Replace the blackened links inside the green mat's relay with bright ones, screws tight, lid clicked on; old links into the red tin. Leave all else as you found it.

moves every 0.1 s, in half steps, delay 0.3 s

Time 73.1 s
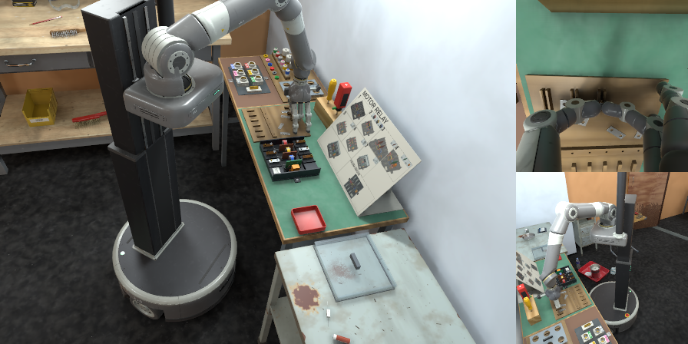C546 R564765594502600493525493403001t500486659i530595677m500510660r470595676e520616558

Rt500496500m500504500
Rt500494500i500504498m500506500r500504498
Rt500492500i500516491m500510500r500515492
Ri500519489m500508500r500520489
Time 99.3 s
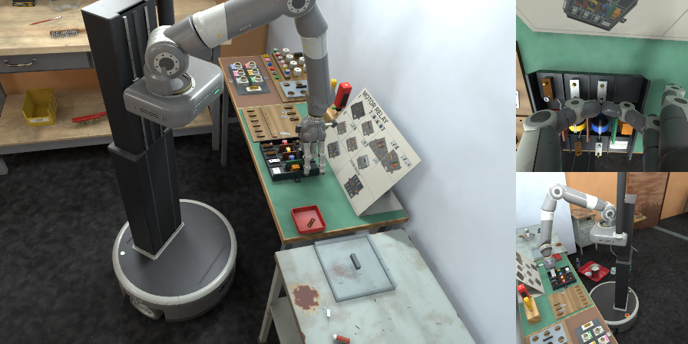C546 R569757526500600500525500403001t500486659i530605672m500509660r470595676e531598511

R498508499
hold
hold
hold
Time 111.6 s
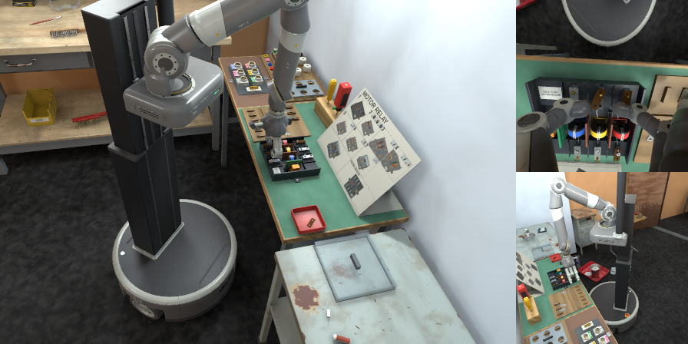C546 R534757530500600500475500597033t500471658i530624658m500527660r470619662e528592508

R500518500r500503497
R500510500
Rr500505496
R500500500r500506495
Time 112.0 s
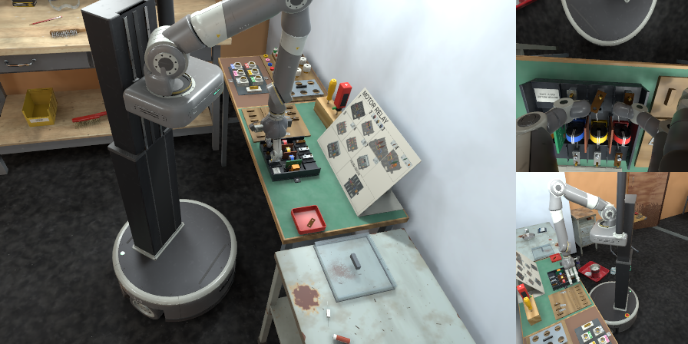C546 R534761530500600500475500597033t500471658i530624658m500527660r470616665e530595509

hold
Rr500505496
Rt500505500m500495500r500506494
hold
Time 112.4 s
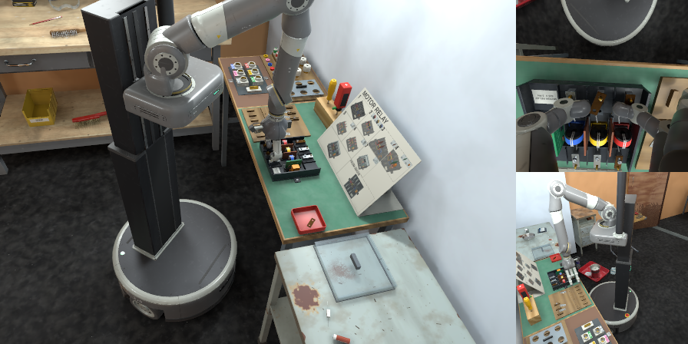C546 R534761530500600500475500597033t500471658i530624658m500527660r470618662e530595509

Rm500495500
Rt500503500m500495500
Rt500503500m500495500
Rm500495500
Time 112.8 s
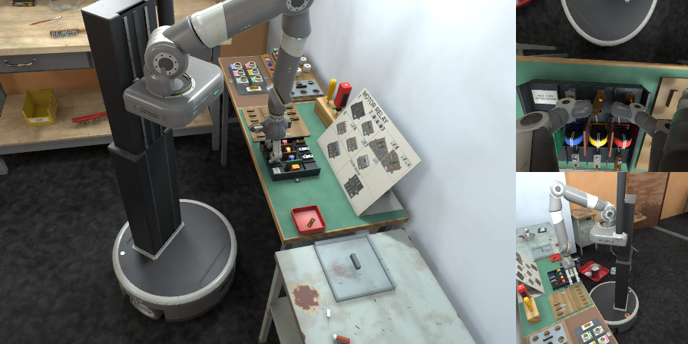C546 R534761530500600500475500597024t500475658i530624658m500523660r470624657e530595509

Rt500504500m500495500
Rt500504500m500495500
Rt500504500m500495500
Rt500504500m500495500
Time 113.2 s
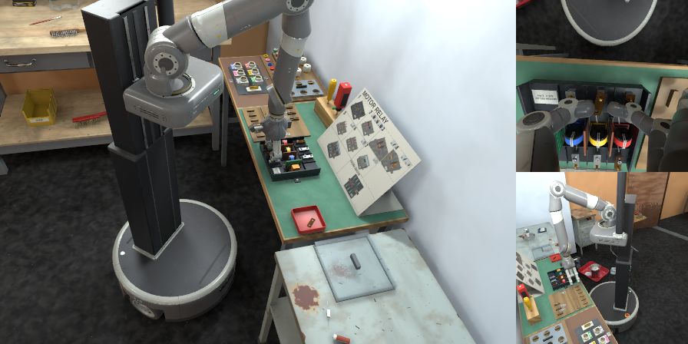C546 R534761530500600500475500597016t500477658i530624658m500517660r470624657e530595509

Rt500504500m500495500
Rt500505500m500495500
Rt500501499m500498499r500500501
Rt500502497i500499501m500495496r500498502
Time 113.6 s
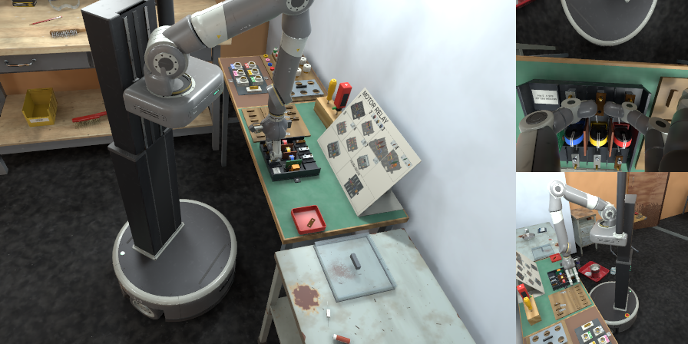C546 R534761530500600500475500597007t500481659i530624658m500512661r470624657e530595509

R500502500t500504496i500495504m500491494r500494505
Rt500505496i500491508m500491494r500493506
Rt500507497i500491507m500490495r500492506
Ri500492506r500492506
Ri500492506r500492506
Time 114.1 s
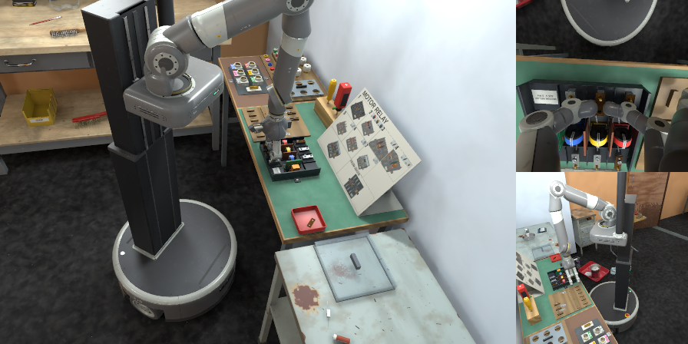C546 R534761530500600500475500597007t500481658i530621661m500511660r470621660e530596509

Ri500492505r500492505
Ri500493505r500492505
Ri500497502r500492505
Ri500496502r500492505
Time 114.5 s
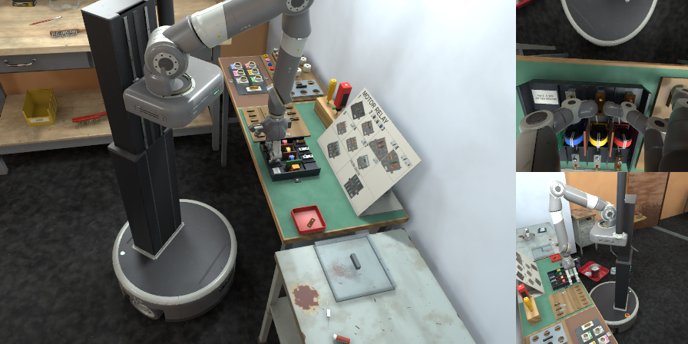C546 R534761530500600500475500597007t500481659i530610669m500512661r470611667e530595509

Ri500501499r500492505
Rr500492504
hold
hold
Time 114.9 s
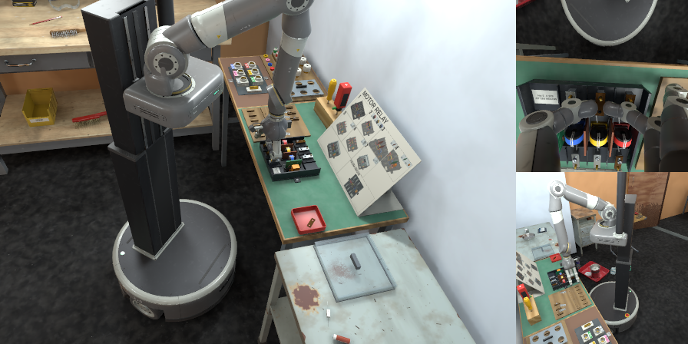C546 R534761530500600500475500597007t500481659i530603674m500512661r470603673e530595509

Rr500497501
hold
hold
R500502500
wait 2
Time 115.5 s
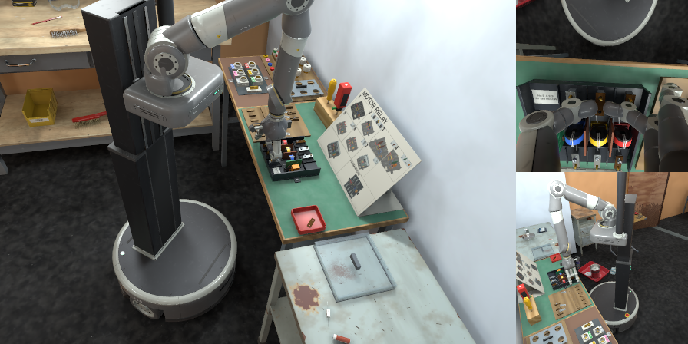C546 R534761530500600500475500597007t500481659i530603673m500512661r470594676e530595509

R500496500
R500486500
R501460498
R502438492502498501500
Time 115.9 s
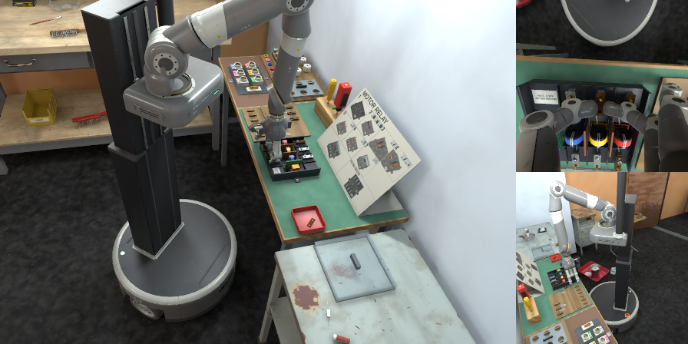C546 R534761530500600500475501597007t500481659i530603673m500512661r470594676e530595509

R512444463502490501500
R525462430502480501500
R534478412504476502500
R536490404505474503500
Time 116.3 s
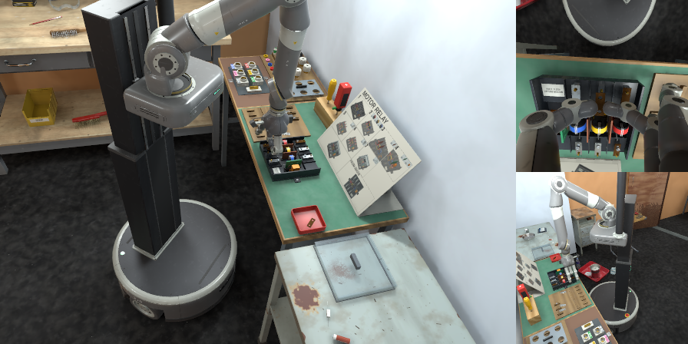C546 R536750527500600500471500596007t500481659i530603673m500511661r470594676e524586501

R538498400504470502500
R540502397504470502500
R542502398504470502500
R541500395504468502500
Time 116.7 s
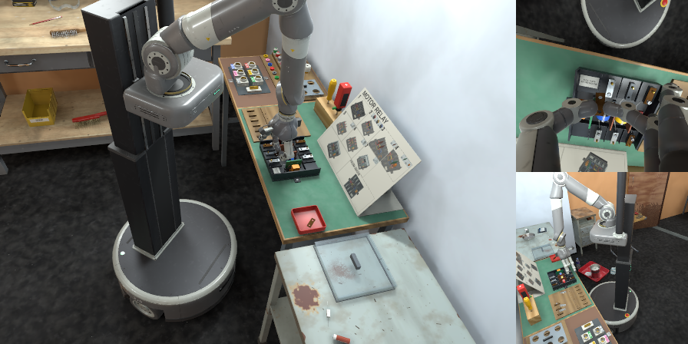C546 R542747509499600503455497589007t500481659i530603673m500511661r470594676e520587474

R542500393504468502500
R544500390504468502500
R545500386501466503500
R544510390501466503500
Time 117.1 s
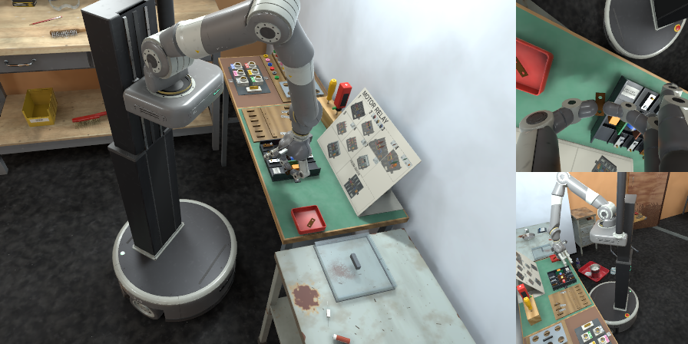C546 R551747485496600505435494576007t500481659i530603673m500511661r470594676e512594450

R539532403501470503500
R531548428502478501500
R517550464500490500500
R505538491
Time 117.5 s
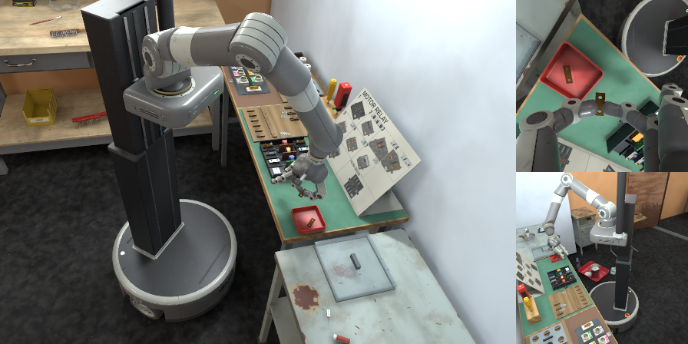C546 R561749460492600506419490557007t500481659i530603673m500511661r470594676e507605437

R499518502
hold
hold
hold
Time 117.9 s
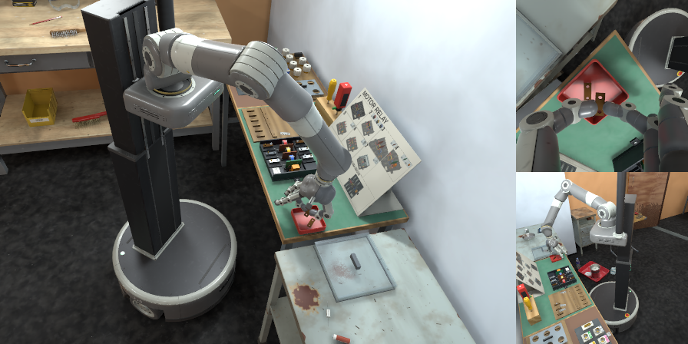C546 R564758453491599506415489551007t500481659i530603673m500511661r470594676e509613434

R501522503500498500500
R501540503
R499540502
R500528500
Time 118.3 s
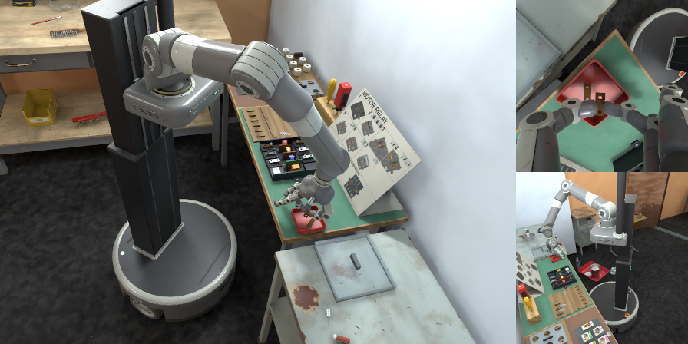C546 R564759453491599505415490551007t500481659i530603673m500511661r470594676e510614435

R499514502
hold
hold
hold
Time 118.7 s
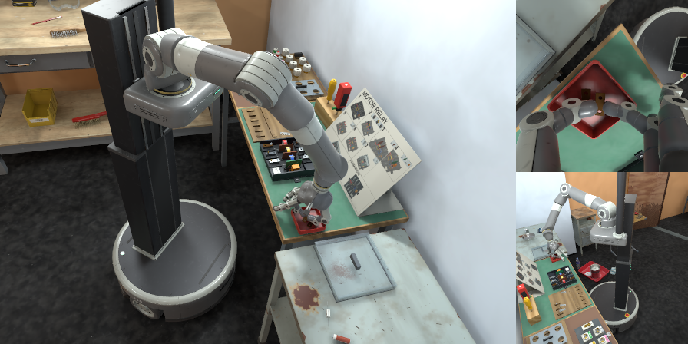C546 R563767454491599506414489551007t500481659i530603673m500511661r470594676e512619435

hold
Rt500503498i500503499m500495498
Rt500499500i500501500m500499500
Rt500498500m500502500
Rt500497500m500503500
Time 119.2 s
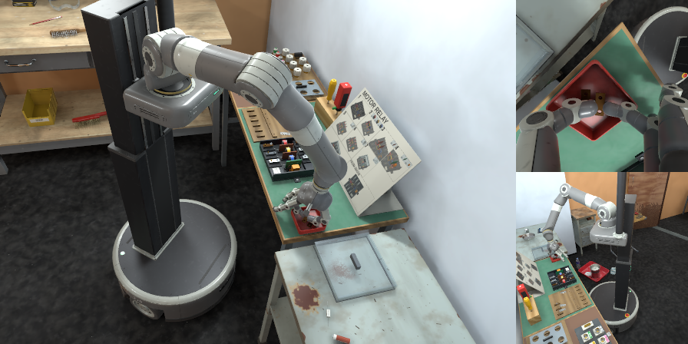C546 R564767454491599506414490551007t500481659i530604673m500511661r470594676e512619435

Rt500496500i500501500m500506500r500502499
Rt500495500i500509494m500509500r500515492
Rt500497499i500515489r500517491
Rt500499499i500512492r500517490
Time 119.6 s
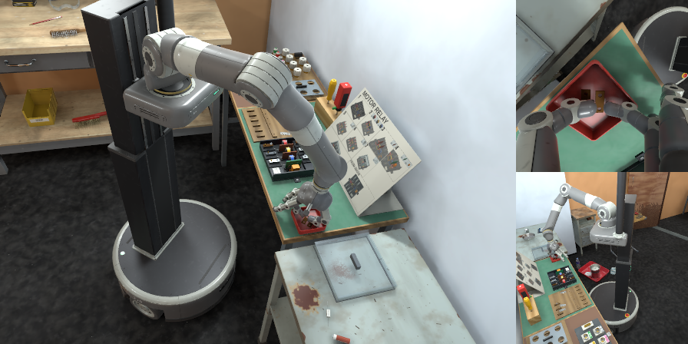C546 R564767454491599506414490551014t500478659i530603673m500515661r470595676e512619435

Ri500510492r500515490
Ri500509492m500500499r500513490
R500484500i500508493r500511492e491490495
R499454502e482468495
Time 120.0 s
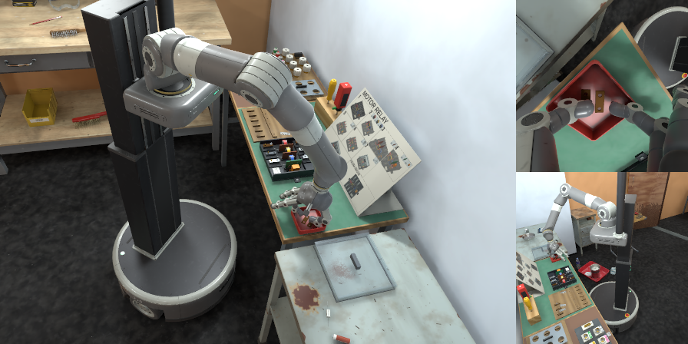C546 R564767454491599506414490551022t500476658i530616664m500521661r470614666e512619435

R497430514500512500500
R495420536500530500500r500501499
R495434563500550500500e500426543
R493466582500566500500e530428581
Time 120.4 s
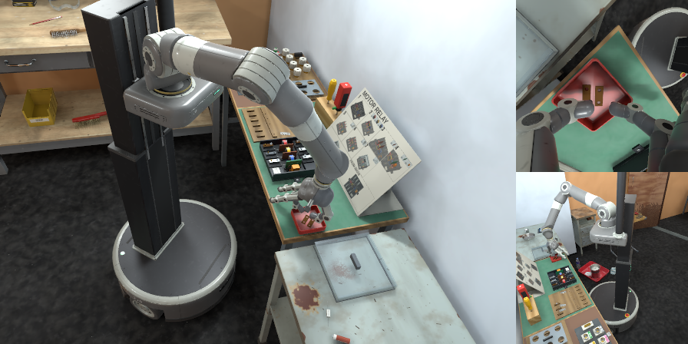C546 R563755456492600506418490557021t500476658i530624657m500521660r470624657e509612435

R492488593500576500500e547438605
R492496593498576499500
R492498590498574499500
R489498591500576500500
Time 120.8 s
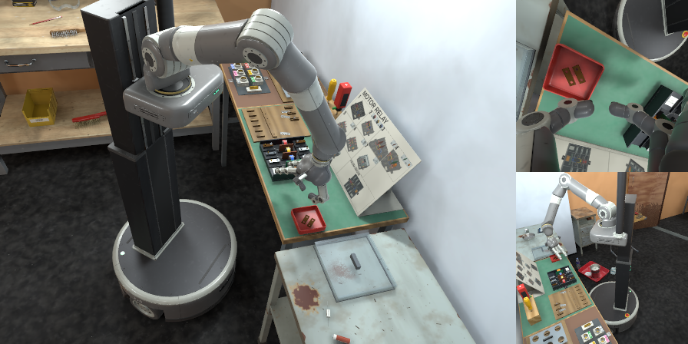C546 R562748472496600508451491587021t500476658i530624657m500521660r470625657e514596451

R490498594499578502500
R492500597499580502500
R492500597499580502500
R490500594497578501500
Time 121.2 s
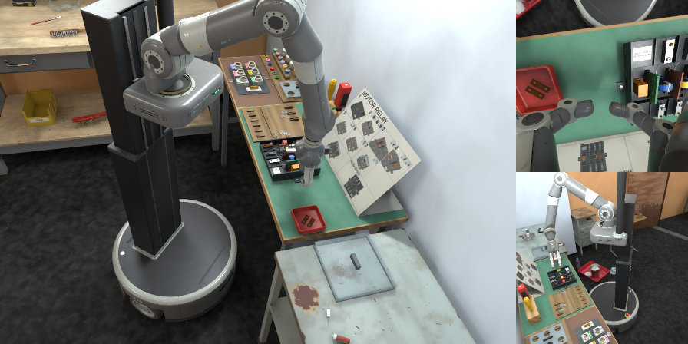C546 R561748493501600508509492599021t500476658i530624657m500521660r470625657e521589473

R490498594497576501500
R491498599499578502500
R491500599499580502500
R491500599499580502500
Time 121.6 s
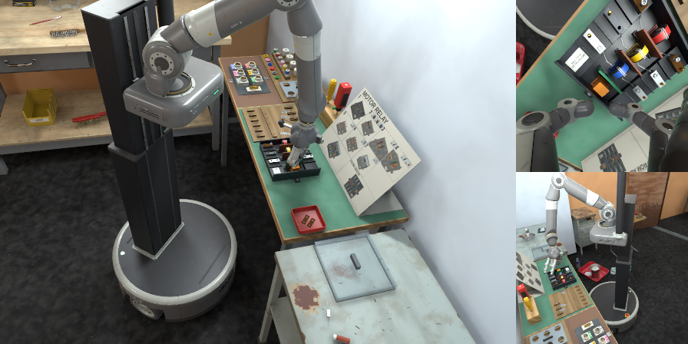C546 R559748514504600505565494576021t500476658i530624657m500521660r470625657e524586500

R490500603499582502500
R490500605499584502500
R490500605499586502500
R491498608499588502500
